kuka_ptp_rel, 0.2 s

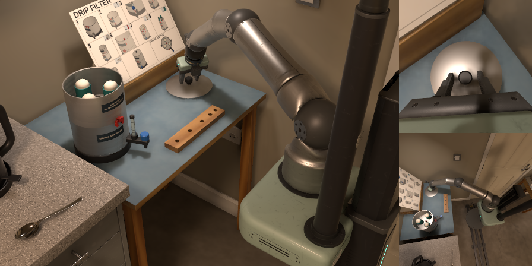R joints 29 72 0 55 -1 30 3, 718 -374 818, 35 -20 -92, -51 -86 0, 52. Torso joints 575. Base. Camera -284 891 1809, 48 -63 -61, -80 -60 -1

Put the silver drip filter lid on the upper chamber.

PTP_REL {A1 -0.13, A2 0.03, A3 -0.19, A4 0.11, A5 -0.06, A6 -0.28, A7 0.12}
